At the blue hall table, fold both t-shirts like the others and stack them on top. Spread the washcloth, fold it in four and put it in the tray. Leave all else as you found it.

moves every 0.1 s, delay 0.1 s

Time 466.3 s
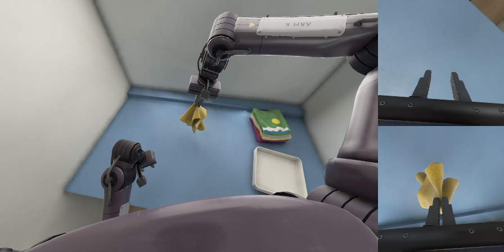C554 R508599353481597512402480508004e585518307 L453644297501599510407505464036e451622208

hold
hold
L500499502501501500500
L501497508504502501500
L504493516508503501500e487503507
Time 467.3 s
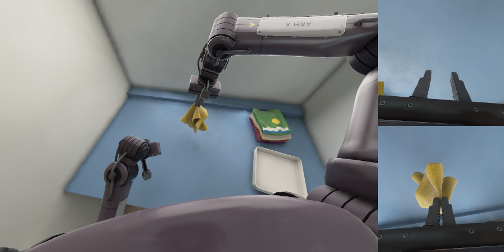C554 R508599353481597512402480508004e585518307 L459636314499592539403508479036e439623213

L527474533524515502500e458494519
L530474528524517501500e456490520
L532477522523518500500
L533481514522520499500e455481518
L531485506520521499500e455476516
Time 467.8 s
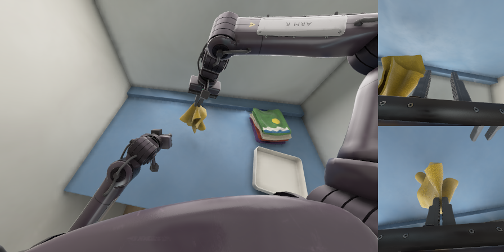C554 R508599353481597512402480508004e585518307 L474623330514568572401507513036e415618224

L527491498517520499500e457472513
L521496492514519499500e460469511
L515500488511519498500e462466509
L508504485508517498500e466466507
L502506484506515499500e470466504
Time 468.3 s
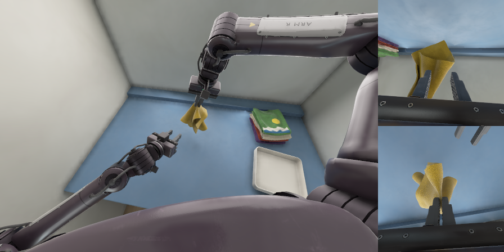C554 R508599353481597512402480508004e585518307 L485621328542547577412501548036e392603231

R500499499 L498506484504513499500e475467502
L495506485502511498500e480470500
L493505486501509498500e484474499
L493504488501507499500e488479499
L495503491501505499500e492485499
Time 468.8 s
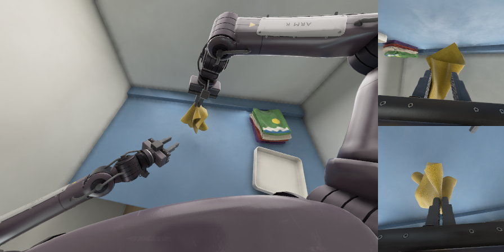C554 R508599353481597512402480508004e585518307 L483624321559542569424500565036e379586231

L496502494e496491500
L498500497500501500500
hold
hold
hold
